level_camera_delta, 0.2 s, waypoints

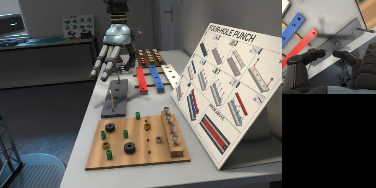R -88 247 794, -3 100 -4, -64 -4 -77, 20, tips 0 -23 158, 30 122 159, 0 21 160, -30 122 159. Base. Camera 360, -3 40 91, 100 8 0

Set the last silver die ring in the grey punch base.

R517485450499486500501t500500500i500504497m500499500r500504496 B500500500
